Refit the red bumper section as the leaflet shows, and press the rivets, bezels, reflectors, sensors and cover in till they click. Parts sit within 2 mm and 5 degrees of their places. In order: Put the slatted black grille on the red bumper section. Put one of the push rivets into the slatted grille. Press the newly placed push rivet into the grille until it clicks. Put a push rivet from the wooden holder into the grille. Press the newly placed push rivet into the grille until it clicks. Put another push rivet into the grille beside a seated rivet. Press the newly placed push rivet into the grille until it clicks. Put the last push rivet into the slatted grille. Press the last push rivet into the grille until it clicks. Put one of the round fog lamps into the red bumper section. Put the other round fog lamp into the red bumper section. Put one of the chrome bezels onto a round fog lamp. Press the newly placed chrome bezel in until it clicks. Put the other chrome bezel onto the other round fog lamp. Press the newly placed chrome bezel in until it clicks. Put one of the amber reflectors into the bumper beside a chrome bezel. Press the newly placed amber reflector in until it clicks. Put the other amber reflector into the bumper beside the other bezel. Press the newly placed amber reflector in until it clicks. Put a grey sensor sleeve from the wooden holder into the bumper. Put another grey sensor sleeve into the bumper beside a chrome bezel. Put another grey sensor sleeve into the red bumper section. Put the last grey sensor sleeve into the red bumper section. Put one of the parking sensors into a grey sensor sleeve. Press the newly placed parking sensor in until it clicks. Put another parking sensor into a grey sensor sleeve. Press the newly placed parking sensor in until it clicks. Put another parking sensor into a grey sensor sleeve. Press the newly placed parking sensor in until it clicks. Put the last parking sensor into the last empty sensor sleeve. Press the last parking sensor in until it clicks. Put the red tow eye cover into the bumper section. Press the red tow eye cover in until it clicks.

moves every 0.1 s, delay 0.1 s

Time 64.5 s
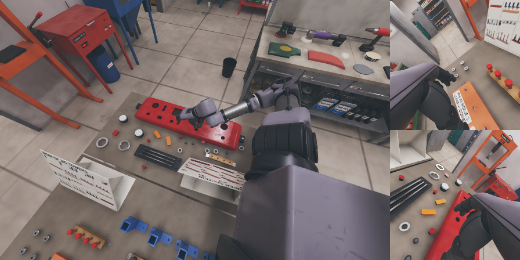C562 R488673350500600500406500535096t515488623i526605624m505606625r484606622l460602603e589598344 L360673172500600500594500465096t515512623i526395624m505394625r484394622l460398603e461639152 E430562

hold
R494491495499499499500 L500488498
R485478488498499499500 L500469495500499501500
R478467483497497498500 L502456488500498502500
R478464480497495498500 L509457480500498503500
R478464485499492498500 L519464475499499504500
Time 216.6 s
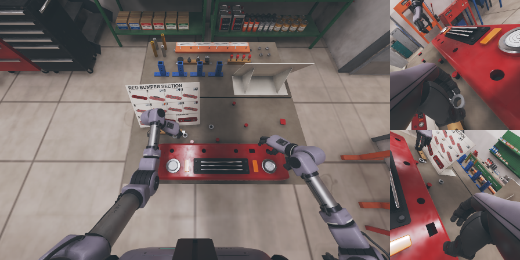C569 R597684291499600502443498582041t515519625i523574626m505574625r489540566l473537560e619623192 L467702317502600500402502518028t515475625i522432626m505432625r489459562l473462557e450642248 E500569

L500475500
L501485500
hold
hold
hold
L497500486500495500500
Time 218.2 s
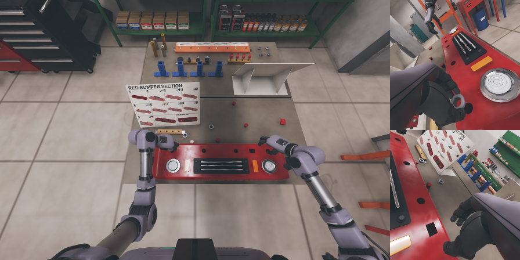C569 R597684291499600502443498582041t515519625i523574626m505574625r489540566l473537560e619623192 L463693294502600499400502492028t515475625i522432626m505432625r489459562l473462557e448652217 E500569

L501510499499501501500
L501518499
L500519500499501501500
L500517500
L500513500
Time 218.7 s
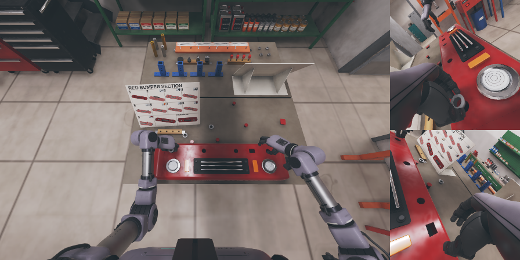C569 R597684291499600502443498582041t515519625i523574626m505574625r489540566l473537560e619623192 L463699293501600497400501493028t515475625i522432626m505432625r489459562l473462557e448652217 E500569

L500511500t501497500
Lt500499500i500501500m500501500
Lt500501500i500499500m500499500
hold
Lt500501500i500499500m500499500
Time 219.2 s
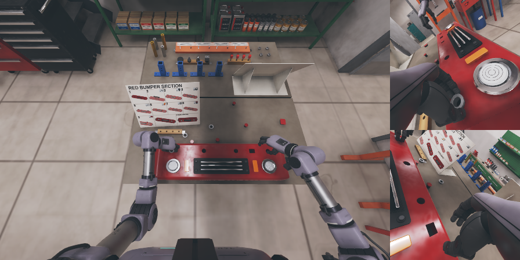C569 R597684291499600502443498582041t515519625i523574626m505574625r489540566l473537560e619623192 L463703293501600497400501493029t515476625i522432626m505432626r489459562l473462557e448652218 E500569

Lt500502500i500498500m500499500
Lt500504500i500497500m500497500
Lt500506500i501494500m500495500r500500501l500500501
Lt500504500r500501502l500500502
Lt500501500i500498500r500501503
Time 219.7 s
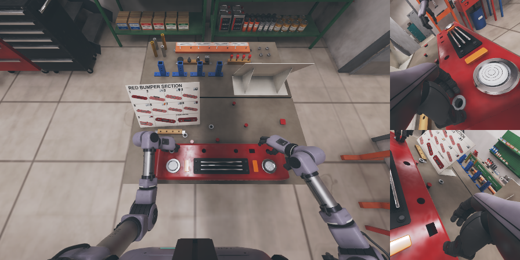C569 R597684291499600502443498582041t515519625i523574626m505574625r489540566l473537560e619623192 L463703293501600497400501493037t515480625i523428626m505428626r489459562l473462557e448652217 E500569

hold
R498501501t500499500i500501500m500501500 L500497500l500500501
R488502508500497500500t500498500i500502500m500502500 L499486500r500500501
R475504516500494500500m500502500 L494474500500499500500
R461505525500491500500 L480474500500493500500
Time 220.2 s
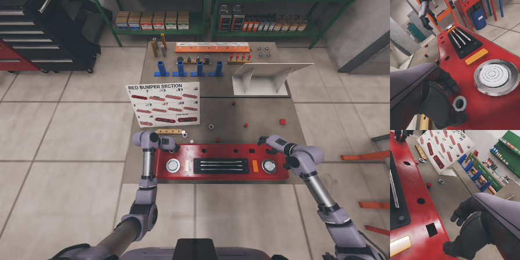C569 R595684292499600502442498581042t515518625i523575626m505575625r489540566l473537560e617626193 L463701293501600497400501493040t515481625i523426626m505426626r489460565l473462559e448652217 E500569

R455507529500489500500 L467482499500486500500
R452507530500488500500 L458489498501482500500
R452507531500488499500 L455491499501481500500
R452507531500488499500 L453492499501481500500
R452507531499488500500 L453493499501481499500
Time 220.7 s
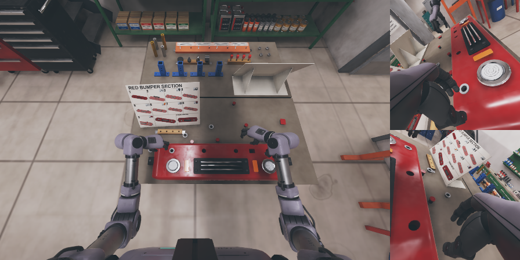C569 R573687307498600502427497569044t515517625i523576626m505577625r489540566l473537560e587647211 L447691293501600499405500470040t515481625i523426626m505426626r489460566l473462559e430652210 E500569

R452506531499489500500 L453493498501481499500
R452506531500489500500 L453493499501481500500
R451506532501488500500 L452492499501480500500
R453507530500488500500 L454493499501481500500
R453506530500488499500 L454493498501481500500
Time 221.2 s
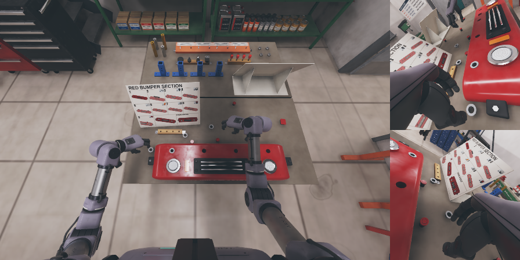C569 R548691323498600501415497552044t515517625i523576626m505577625r489540566l473537560e560648234 L423687293501600500420501440040t515481625i523426626m505426626r489460566l473462559e399641199 E500569

R455506529500489499500 L456493499501482500500
R463505524501491500500 L464494499501485500500
R474504517501494500500 L475496500501489500500
R487502509 L487499499
R494500504500499500500
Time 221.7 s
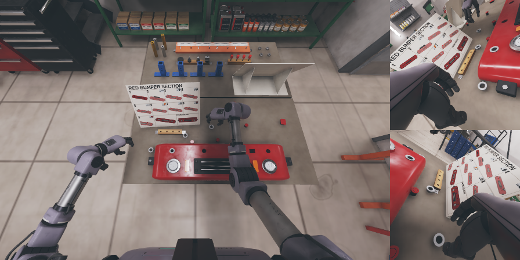C569 R528694336498600501407498536044t515517625i523576626m505577625r489540566l473537560e546639251 L403684292501600502440502420040t515481625i523426626m505426626r489460566l473462559e380625193 E500569

L500500500500500500500
L501500500
hold
hold
R502512500
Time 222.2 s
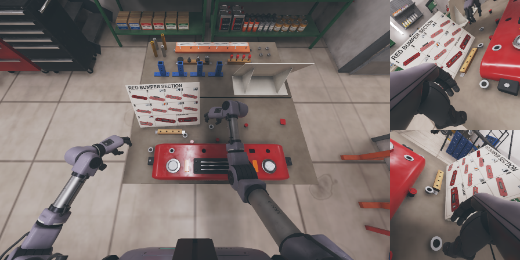C569 R527694337498600501406498535044t515517625i523576626m505577625r489540566l473537560e545638252 L402684292501600502442502419040t515481625i523426626m505426626r489460566l473462559e378623193 E500569

R503524500
R502534499
R501534500
R500530500
R500524500
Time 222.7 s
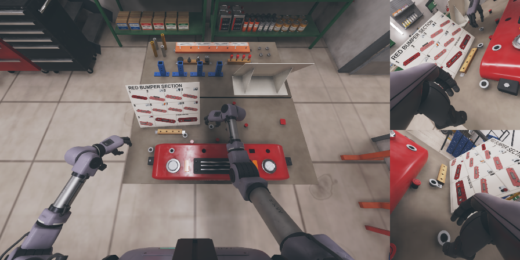C569 R527706337498600500406498535044t515517625i523576626m505577625r489540566l473537560e546636255 L402684292501600502442502419040t515481625i523426626m505426626r489460566l473462559e378623193 E500569

R500518500
R500512500
R500506500
R500502500
hold
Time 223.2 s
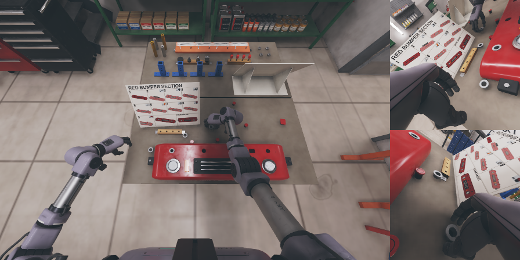C569 R527714337498600501406498535044t515517625i523576626m505577625r489540566l473537560e547633259 L402684292501600502442502419040t515481625i523426626m505426626r489460566l473462559e378623193 E500569

Rt500503500i500497500m500498500
Rt500506500i499494500m500495500
Rt500509500i499491500m500492500
Rt500510500i499490500m500490500
Rt500504500
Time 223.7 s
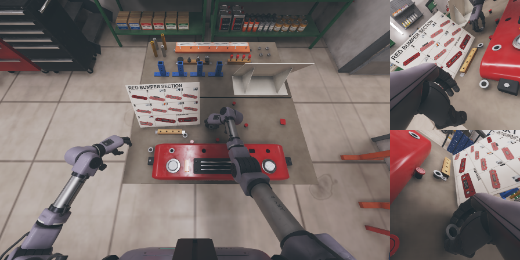C569 R527715337498600501406498535030t515524625i522569626m505570625r489540566l473537560e547634259 L402684292501600502442502419040t515481625i523426626m505426626r489460566l473462559e378623193 E500569

Rt500501500i500498500m500499500
Rt500503499i500498499m500500499r500500499l500500499
Rr500500498l500500498
Rr500500497l500500498
R500494500l500501498
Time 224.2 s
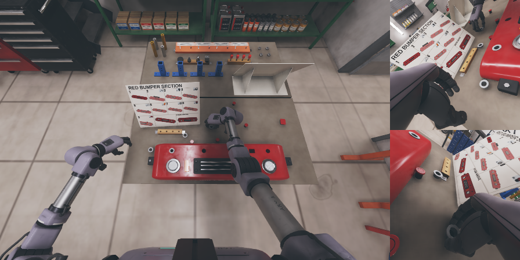C569 R527715337498600501406498535028t515525625i522566626m505568625r489540565l473537558e547634259 L402684292501600502442502419040t515481625i523426626m505426626r489460566l473462559e378623193 E500569

R500486500
R499478500
R500471501
R500466500
R500464500
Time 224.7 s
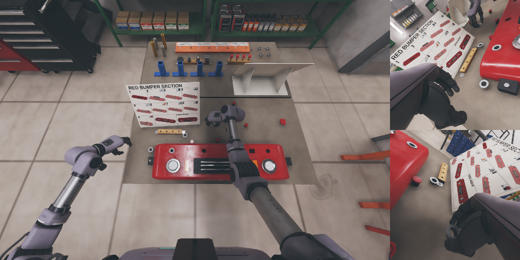C569 R527704337498600501406497535028t515525625i522566626m505568625r489540563l473538557e546637255 L402684292501600502442502419040t515481625i523426626m505426626r489460566l473462559e378623193 E500569

R499471500
R500477501
R501488500
hold
hold
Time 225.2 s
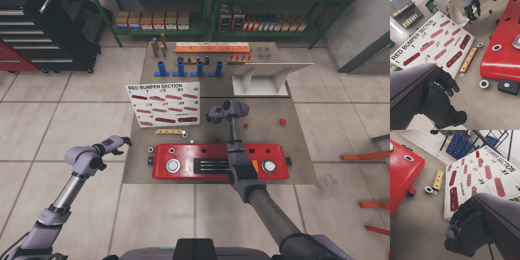C569 R527693337498600501406498535028t515525625i522566626m505568625r489540563l473538557e545638252 L402684292501600502442502419040t515481625i523426626m505426626r489460566l473462559e378623193 E500569

hold
R513500493500503500500
R528500485500505500500
R542501477500507500500
R547501475500508501500
R551501473500509501500
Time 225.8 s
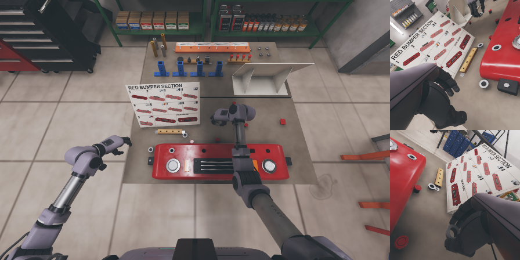C569 R537693332498600501409498541028t515525625i522566626m505568625r489540563l473538557e551643245 L402684292501600502442502419040t515481625i523426626m505426626r489460566l473462559e378623193 E500569

R551501473500509500500
R551500473500509500500t501504499
R551500473500509500500
R551501473500509500500
R552501473500509500500
